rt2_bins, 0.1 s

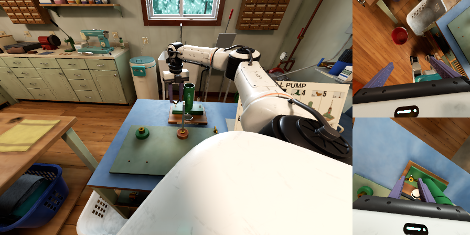R 482 -581 98, 0 0 -100, -60 -80 0, 44. L 337 159 288, 0 0 -100, 0 -100 0, 128. Base. Head -55 40. Camera 119 -69 493, 44 -62 -64, -82 -58 0

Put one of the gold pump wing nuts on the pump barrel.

0 128 128 125 128 128 128 186 128 128 128 128 128 128 0 128 128 128 128 128
